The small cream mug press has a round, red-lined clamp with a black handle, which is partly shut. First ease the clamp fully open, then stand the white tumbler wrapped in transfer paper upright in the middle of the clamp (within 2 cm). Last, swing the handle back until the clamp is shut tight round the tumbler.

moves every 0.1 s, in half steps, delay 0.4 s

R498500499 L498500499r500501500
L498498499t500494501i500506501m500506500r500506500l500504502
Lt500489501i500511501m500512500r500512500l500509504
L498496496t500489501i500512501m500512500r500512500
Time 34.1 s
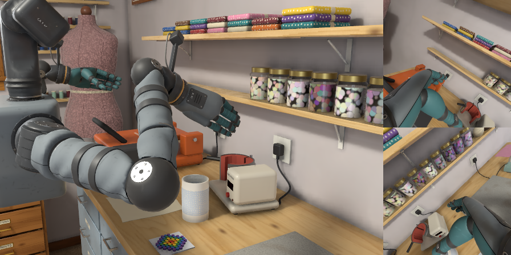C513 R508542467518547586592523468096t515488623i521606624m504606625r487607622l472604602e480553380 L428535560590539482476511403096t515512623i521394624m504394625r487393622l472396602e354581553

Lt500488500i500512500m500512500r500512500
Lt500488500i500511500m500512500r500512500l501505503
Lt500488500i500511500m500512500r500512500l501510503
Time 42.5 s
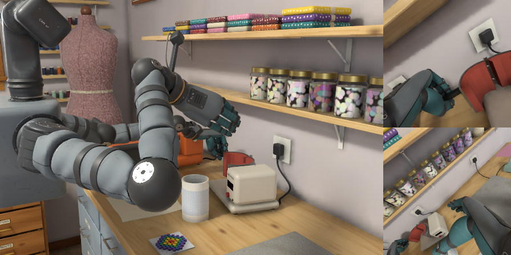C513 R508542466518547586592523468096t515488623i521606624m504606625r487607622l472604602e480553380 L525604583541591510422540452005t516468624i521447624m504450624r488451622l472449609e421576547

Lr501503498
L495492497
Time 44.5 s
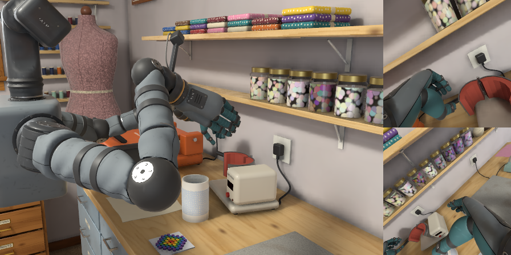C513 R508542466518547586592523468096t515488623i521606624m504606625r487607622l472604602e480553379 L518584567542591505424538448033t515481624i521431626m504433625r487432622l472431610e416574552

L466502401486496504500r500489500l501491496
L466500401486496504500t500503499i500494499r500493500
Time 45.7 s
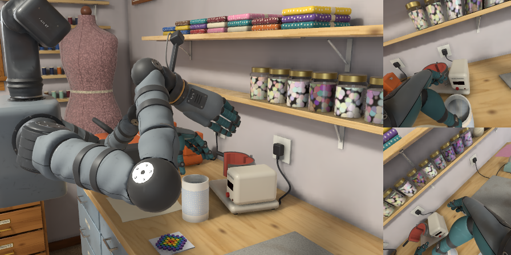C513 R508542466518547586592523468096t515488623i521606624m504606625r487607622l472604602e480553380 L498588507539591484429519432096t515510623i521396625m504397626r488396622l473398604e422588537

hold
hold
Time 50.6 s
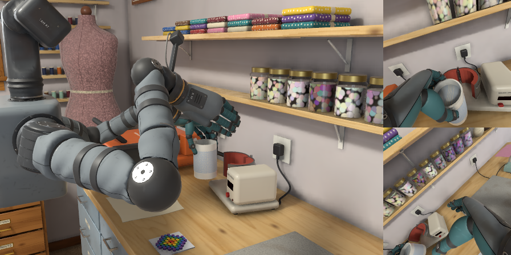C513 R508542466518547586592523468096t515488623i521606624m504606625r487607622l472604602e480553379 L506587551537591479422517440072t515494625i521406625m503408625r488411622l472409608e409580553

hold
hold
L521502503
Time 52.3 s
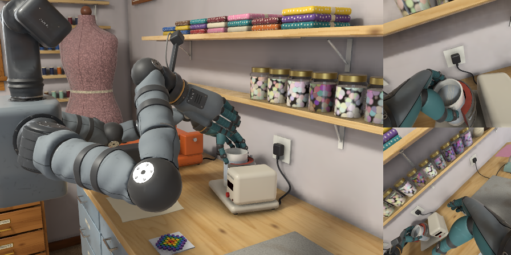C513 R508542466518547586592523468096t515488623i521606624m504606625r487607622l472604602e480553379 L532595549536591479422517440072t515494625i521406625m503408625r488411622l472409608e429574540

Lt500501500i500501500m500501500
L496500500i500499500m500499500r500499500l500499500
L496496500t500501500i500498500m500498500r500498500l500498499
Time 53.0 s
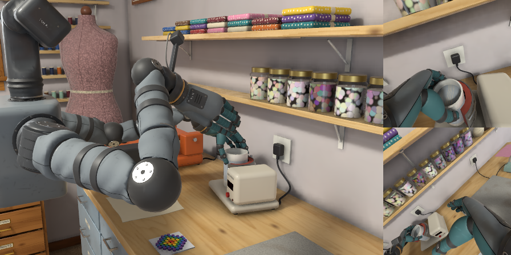C513 R508542466518547586592523468096t515488623i521606624m504606625r487607622l472604602e480553380 L532595548536591479422517440075t515496625i521404625m503408625r488411622l472408608e430573539

L497460501i500497500m501495500
L497472501t500503499i500501500
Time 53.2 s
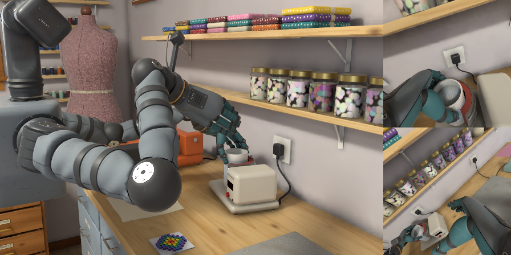C513 R508542466518547586592523468096t515488623i521606624m504606625r487607622l472604602e480553379 L532595548536591479422517440077t515496625i521403625m503406625r488410622l472408608e430573540

L496484500
Lt500501500
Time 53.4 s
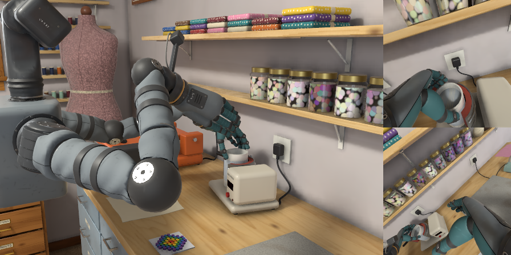C513 R508542466518547586592523468096t515488623i521606624m504606625r487607622l472604602e480553379 L532589548536591479422517440083t515499625i521400625m503403625r488405622l472405607e431571540

hold
hold
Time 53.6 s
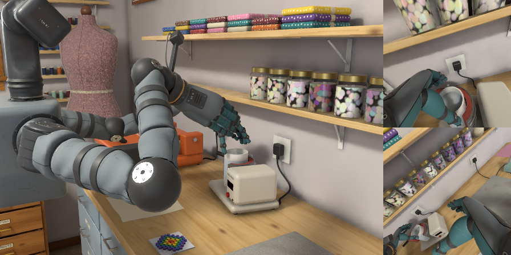C513 R508542466518547586592523468096t515488623i521606624m504606625r487607622l472604602e480553379 L532585548536591479422517440093t515507625i521398625m503399625r487399622l473402606e432569540

hold
hold
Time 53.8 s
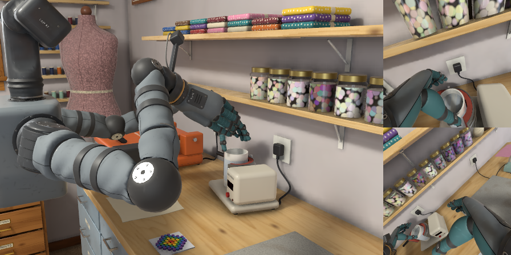C513 R508542466518547586592523468096t515488623i521606624m504606625r487607622l472604602e480553379 L532583548536591479422517440093t515507624i521399625m504398625r487398622l473402605e432568540

L496498502
L495498504
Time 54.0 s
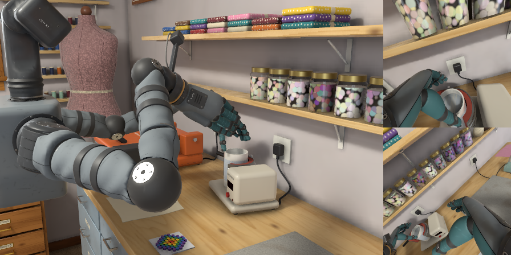C513 R508542466518547586592523468096t515488623i521606624m504606625r487607622l472604602e480553380 L532583548536591479422517440094t515508624i521399625m504398625r487398622l473402605e432568540

L495498501
hold
hold
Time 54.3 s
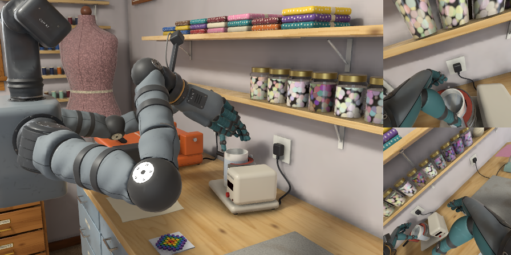C513 R508542466518547586592523468096t515488623i521606624m504606625r487607622l472604602e480553380 L532583548536591479422517440094t515508624i521399625m504398625r487398622l473401605e432568540

L492500509503500499500t500498500i500504500m500503500r500503500l500503502
L487502518505500499500t500495500i500506500m500505500r500505500l500505502
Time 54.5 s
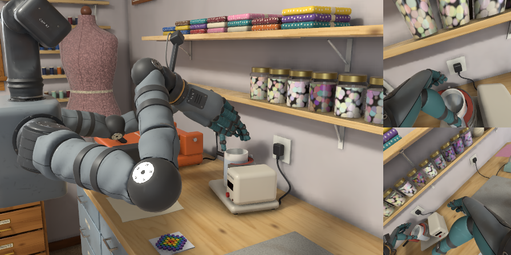C513 R508542466518547586592523468096t515488623i521606624m504606625r487607622l472604602e480553380 L532583549536591479422517440094t515508624i521399625m504398625r487398622l473401605e432567540

L480502526508498498500i500506500m500506500r500505500
L479504532510498499500t500496500i500506500m500506500r500505500l500502501e483502518
L476504537513500498500t500496500i500506500m500505500r500505500l500504502
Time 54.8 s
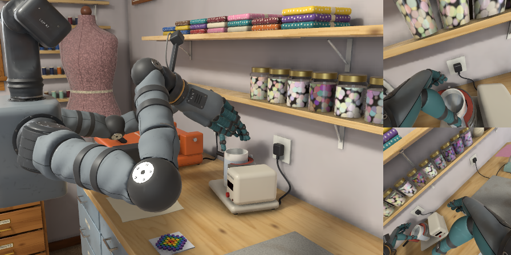C513 R508542466518547586592523468096t515488623i521606624m504606625r487607622l472604602e480553380 L532583549536591479422517440094t515508624i521399625m504398625r487398622l473401605e432568540

L473502542514500496500t500495500i500506500m500505500r500505500l500510502
L472506544514500496500i500506500m500505500r500505500l500504501
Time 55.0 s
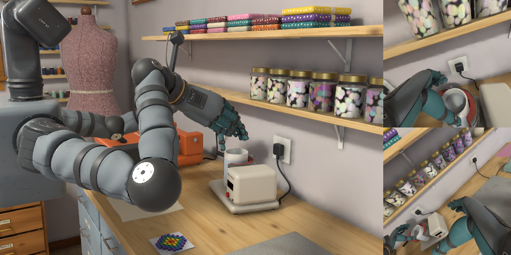C513 R508542466518547586592523468096t515488623i521606624m504606625r487607622l472604602e480553379 L531583551537591481422519441088t515505625i521403625m504401625r488401622l473404607e431568541

L474506545514500499500t500496500i500506500m500505500r500505500l500504500
L474504545514498499500t500496500i500506500m500505500r500505500l500504500
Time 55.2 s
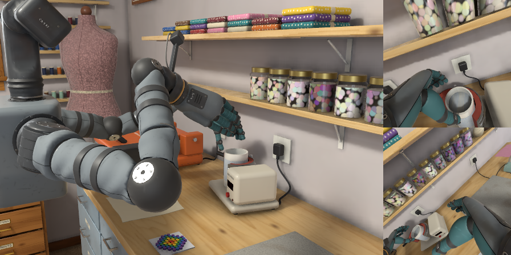C513 R508542466518547586592523468096t515488623i521606624m504606625r487607622l472604602e480553380 L529584554537592485422522441082t515503624i521406625m504405625r488404622l473406607e428569543

L473506542515498498500t500496500i500505500m500505500r500505500
L473506542515500498500t500496500i500505500m500505500r500505500l500505500
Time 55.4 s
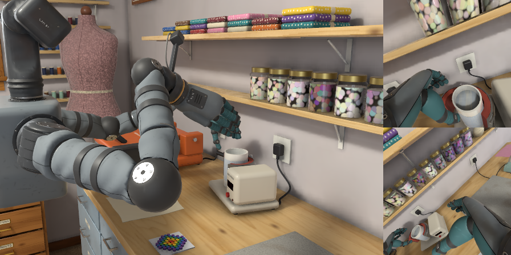C513 R508542466518547586592523468096t515488623i521606624m504606625r487607622l472604602e480553380 L527584559538592490423526442076t515500625i521410625m504408625r488407622l473410609e425570546

L475506543514500496500t500496500i500505500m500505500r500505500l500504500
L481516540513500498500t500496500i500505500m500505500r500505500l500504500
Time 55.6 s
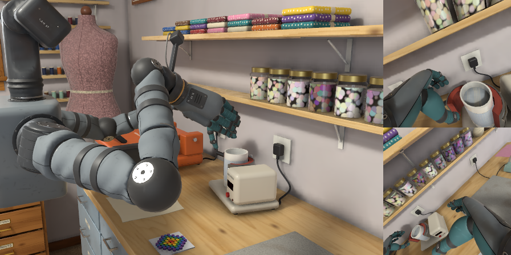C513 R508542466518547586592523468096t515488623i521606624m504606625r487607622l472604602e480553380 L524585565539592495423529444070t515497625i521414625m504411625r488410622l473413609e423571548

L489524535510500499500t500496500i501505500m500505500r500505500l500504500
L498534522505498499500t500495500i501505500m500505500r500505500l500504500
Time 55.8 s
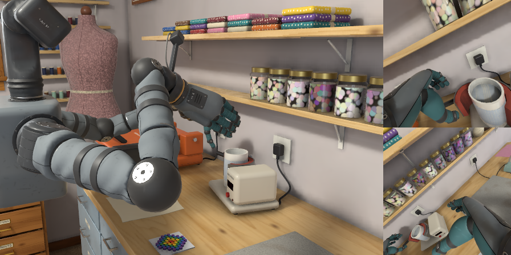C513 R508542466518547586592523468096t515488623i521606624m504606625r487607622l472604602e480553380 L521586570540592501424533445064t515495625i521417625m504414625r488413622l473417609e420572550

L507538511503498499500t500495500i500505500m500505500r500505500l500504500
L511536504t500495500i500504500m500505500r500505500l500504500
